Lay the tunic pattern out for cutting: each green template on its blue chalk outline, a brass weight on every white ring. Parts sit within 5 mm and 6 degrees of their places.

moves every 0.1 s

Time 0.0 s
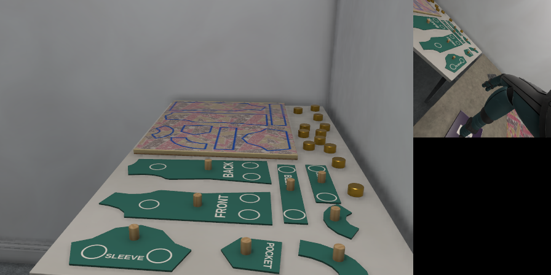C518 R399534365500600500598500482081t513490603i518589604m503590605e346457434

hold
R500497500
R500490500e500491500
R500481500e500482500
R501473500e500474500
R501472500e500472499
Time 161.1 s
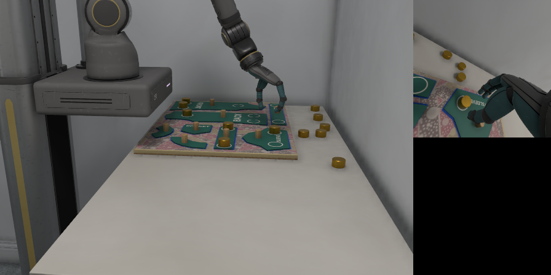C518 R543569531500600500579500439039t513514605i517565606m503565605e482457526

R544504437500521500500
R542505439500520500500
R540505442500519500500
R533505452500516499500
R523503466500512499500
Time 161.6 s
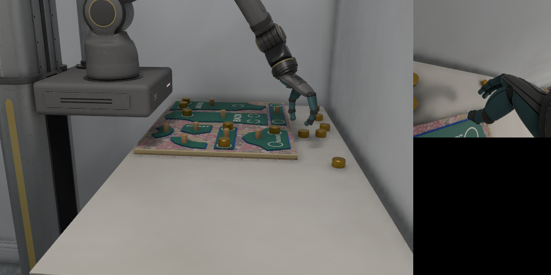C518 R560571507499600500559501420039t513514605i517565606m503565605e491465518

R513502480
R506500490
hold
hold
hold
hold
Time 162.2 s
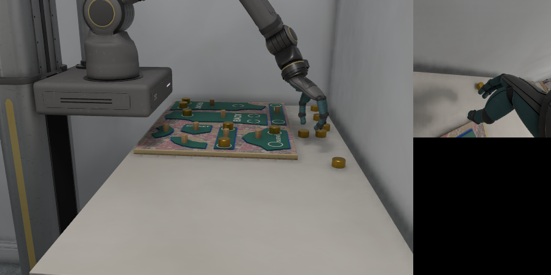C518 R563572502500600500555500416039t513514605i517565606m503565605e492468516

B500504500
B500516501
B500532501
B499545502
B499552502
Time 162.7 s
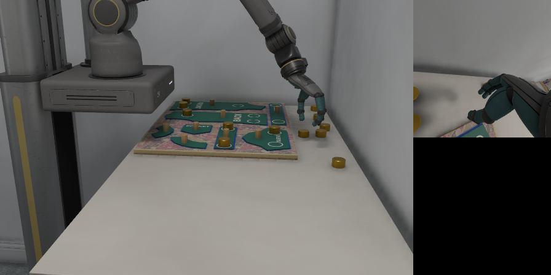C518 R564572514500600501555500417039t513514605i517565606m503565605e494468528

B499553502
B500546502
B500533501
B500516500
hold
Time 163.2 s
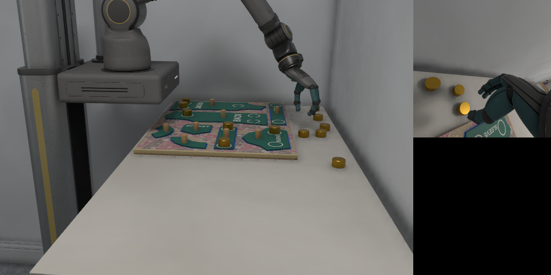C518 R566572535500600500555500417039t513514605i517565606m503565605e496468548

hold
hold
hold
hold
hold
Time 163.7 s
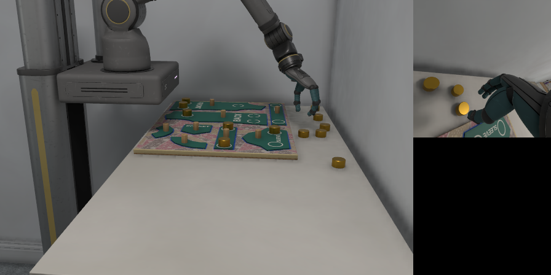C518 R566572535500600500555500417039t513514605i517565606m503565605e496468548

R500505499
R500510499
R500517499
R500520499
R500521500
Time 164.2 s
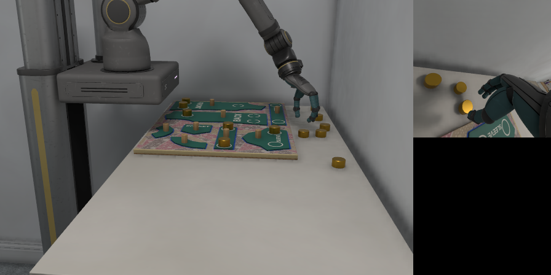C518 R566577534500600500555500417039t513514605i517565606m503565605e497470548

R500518500
R500513500
R500508499
hold
hold
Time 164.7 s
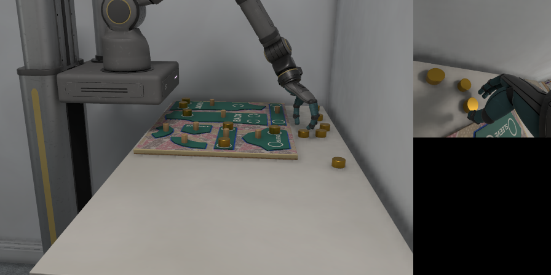C518 R566581534500600500555500417039t513514605i517565606m503565605e500474549

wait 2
R500504500
R500509500
R500514500
R500515500t500503500i500496500m500497500
R500513500t500505500i500494500m500495500
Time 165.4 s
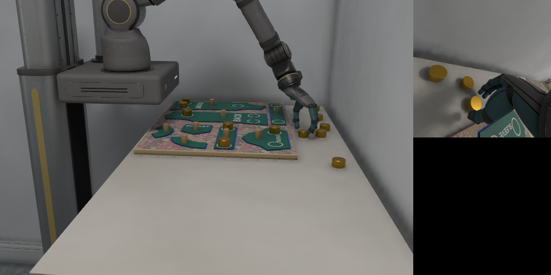C518 R566585534500600500555500417038t513514605i517564606m503565605e501476549

R500509500t500505500i500493500m500495500
R500505500t500505500i500493500m500495500
Rt500505500m500495500
Rt500500499i500499500m500495500
Ri500500499m500495500
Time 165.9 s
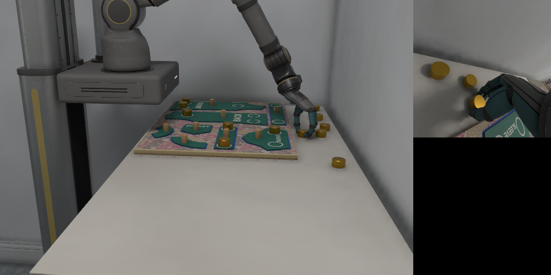C518 R566587535500600500555500417026t513519605i518558606m503557606e502478550

Rt500504499i500495499m500499500
R500498499t500510498i500492498m500499499
R500491499t500511499m500500499
R500485499t501511498m500499499
R500479500i500493498m500498499
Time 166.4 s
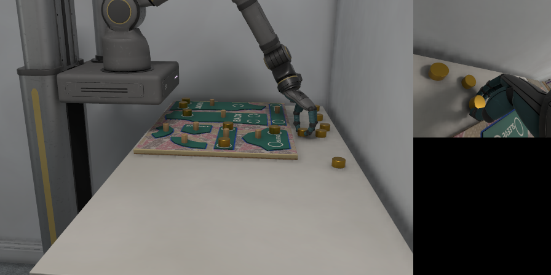C518 R566585534500600500555500417024t512519605i518556606m503557605e501477549

R500478500m500497499
R500483500t502511498i499491498
Rt502513498m500496499
Rt502514497i499490498
Ri499490497
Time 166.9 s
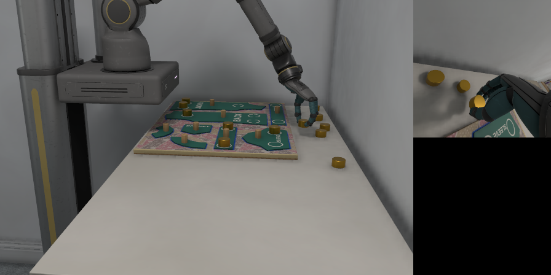C518 R566580535500600500555500417024t513520605i518556606m503556605e499473549

hold
hold
R496491502500499501500
R491484506500497500500
R479480516500494500500
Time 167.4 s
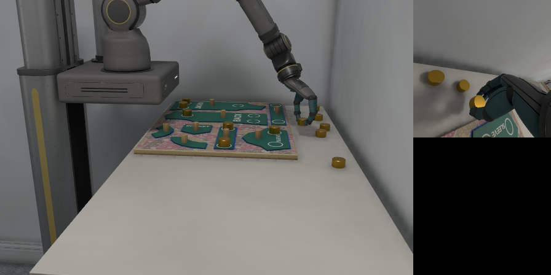C518 R566579535500600500556500417024t513520605i517556606m503556605e498471549

R467482526500490500500
R455488536500486500500
R447493542500484501500
R443500545500482501500
R444505544500483501500
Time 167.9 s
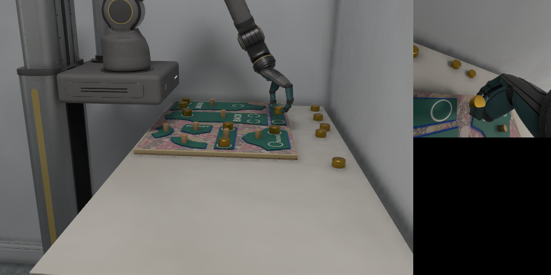C518 R551573547500600500568500427024t513520605i517556606m503556605e489460555

R451514538500485500500
R462521530500488500500
R476524519
R487523510500496501500
R495517504
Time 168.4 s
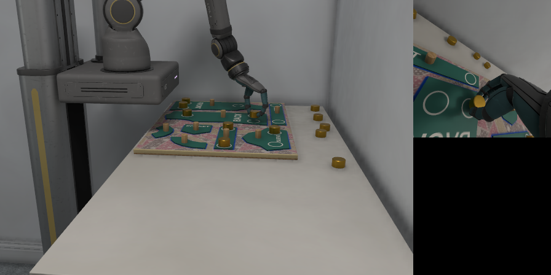C518 R535580560500600499580499440024t513520605i517556606m503556605e489460560

R498511500
Rt500513497
R500502499t500510498i500492498m501497499
Rt500503500i500497500m500499500
R500499499t500499500i500501500m500501500
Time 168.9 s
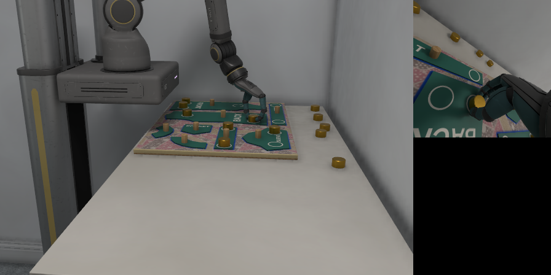C518 R534583561500600499580500441024t513519605i518556606m503556605e491462560

Ri500501500
Rt500498500i500502500m500502500
Rt500498500i500502500m500503500
Rt500495500i500507500m500506500
Ri500507500m500507500
Rm500505500
hold
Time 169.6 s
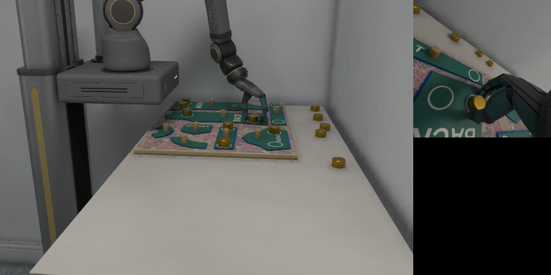C518 R534583561500600499580500441039t512514605i518565606m503565606e491462560

hold
R500492500
R501483499
R502476498
R503474493
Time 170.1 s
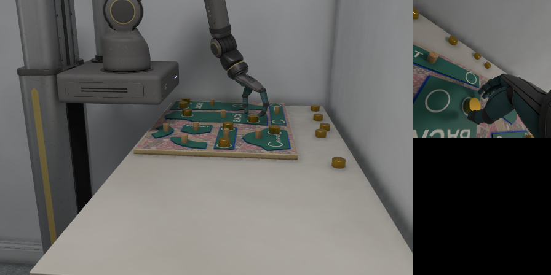C518 R535578560500600499580500441040t512513605i518566606m503565606e488459560

R509479481500501500500
R515485469500502500500
R522489455500503500500
R527491445500503500500
R529492439500503500500
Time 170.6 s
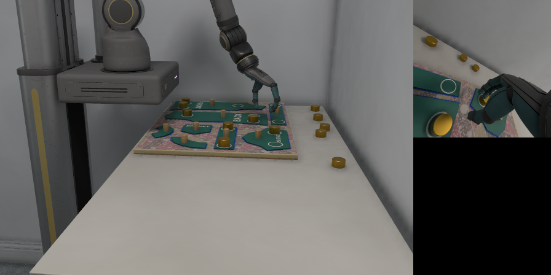C518 R542573546500600500579500438040t512513605i518566606m503565606e484456555

R530494437500504500500
R531495436500504500500
R531496436500504499500
R531498436500504499500
R531499436500504499500
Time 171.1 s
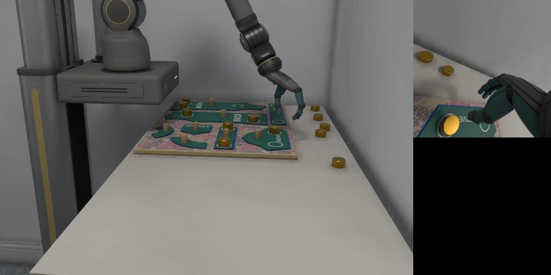C518 R552571523500600500576500434040t512513605i518566606m503565606e488459547

R531500436500504500500
R532501436500504500500
R532503437500503499500
R532506437500503499500
R531512437500503499500
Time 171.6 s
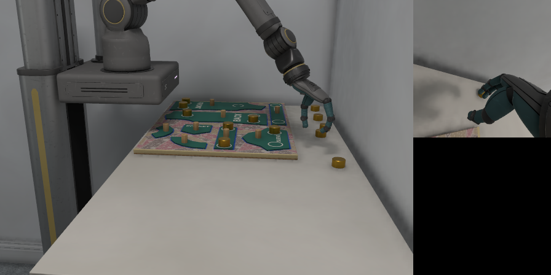C518 R566573496500600500572500430040t512513605i518566606m503565606e493469535

R530518440500504500500
R524521449
R518521461
R511516476499501499500
R506511488
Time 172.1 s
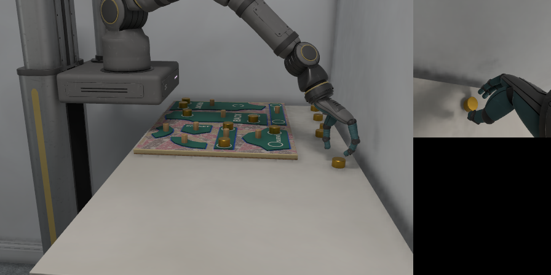C518 R574580480499600500569501428040t512513605i518566606m503565606e495486519

hold
hold
hold
hold
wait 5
R500504501
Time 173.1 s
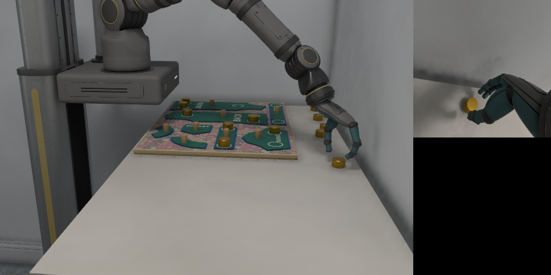C518 R574581478500600499569500428040t512513605i518566606m503565606e496487519

R500509501
R499514501
R499515500t500505500i500495500m500497500
R500513500t500508499i500492499m500494499
R500509500
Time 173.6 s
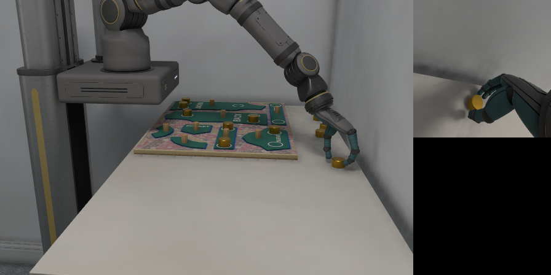C518 R574586479500600500569500428033t512517605i518562606m503563605e497490519

Rt500506500i500493500m500495500
R500502500t500499500i500499500m500496500
Rm500496500
Rm500495500
R500499500t501505499i500496499m501500500
